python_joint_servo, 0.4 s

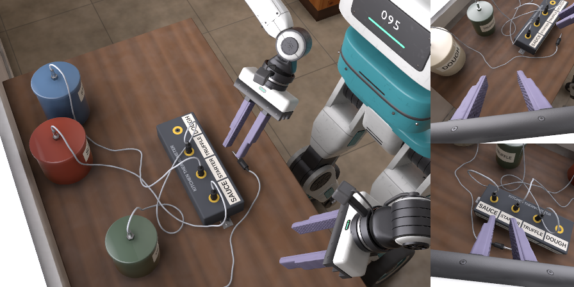R joints 113 25 -120 129 -125 67 105, 458 -63 124, 59 10 -80, 18 -98 1, 29. L joints 109 65 -104 105 -70 56 -19, 523 212 204, 33 -49 -81, -82 -57 0, 60. Torso joints 340. Camera 849 465 1110, -30 -47 -83, -83 55 -1
right.servo_j([1.979, 0.430, -2.089, 2.246, -2.181, 1.164, 1.833])
right.gripper.move(0.029)
left.servo_j([1.897, 1.132, -1.819, 1.838, -1.229, 0.981, -0.337])
left.gripper.move(0.060)
torso.move(0.340)

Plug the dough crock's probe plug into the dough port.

right.servo_j([2.061, 0.524, -2.060, 2.061, -1.569, 0.985, 0.941])
right.gripper.move(0.042)
left.servo_j([1.896, 1.132, -1.819, 1.838, -1.230, 0.980, -0.336])
